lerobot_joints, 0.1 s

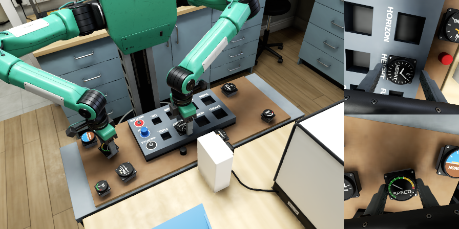R joints 110 57 -124 107 -85 71 -62, 553 -340 60, 0 0 -100, -95 -32 0, 55. L joints 102 5 -112 79 -74 72 -21, 609 -59 77, -1 1 -100, 100 0 -1, 72. Torso joints 623. Base. Camera 1215 -342 810, -65 26 -71, 44 90 -7
{"right_j1.pos": 109.9, "right_j2.pos": 57.1, "right_j3.pos": -123.9, "right_j4.pos": 107.4, "right_j5.pos": -84.6, "right_j6.pos": 70.7, "right_j7.pos": -62.3, "right_grip.pos": 50, "left_j1.pos": 101.9, "left_j2.pos": 4.9, "left_j3.pos": -112.3, "left_j4.pos": 79.3, "left_j5.pos": -73.6, "left_j6.pos": 72.3, "left_j7.pos": -20.7, "left_grip.pos": 65, "t1.pos": 622.9, "forward.pos": 0.0, "left.pos": 0.0, "turn_left.pos": 0.0}

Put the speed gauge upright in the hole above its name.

{"right_j1.pos": 111.7, "right_j2.pos": 53.9, "right_j3.pos": -121.6, "right_j4.pos": 107.8, "right_j5.pos": -81.8, "right_j6.pos": 73.3, "right_j7.pos": -64.0, "right_grip.pos": 41, "left_j1.pos": 103.8, "left_j2.pos": 10.3, "left_j3.pos": -112.0, "left_j4.pos": 83.9, "left_j5.pos": -73.5, "left_j6.pos": 73.1, "left_j7.pos": -21.7, "left_grip.pos": 65, "t1.pos": 623.0, "forward.pos": 0.1, "left.pos": -0.2, "turn_left.pos": 0.0}
